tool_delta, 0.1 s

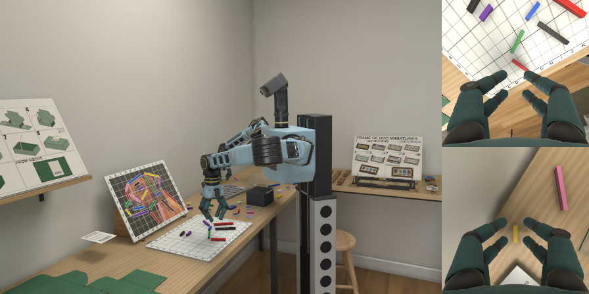R -4 542 2198, -2 92 39, 100 0 6, 25, tips 19 -21 131, 19 21 131, -19 21 132, -19 -21 131. L -47 469 1261, 0 100 0, 89 0 46, 25, tips 19 21 131, 19 -21 131, -19 -20 131, -19 20 131. Base. Camera 585, -1 15 99, 100 4 0

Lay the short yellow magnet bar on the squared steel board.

R499499503500500500501t500500500i500500500m500501500r500500500 L500500500500500500501t500501500i500499500m500499500r500500500 B500500500
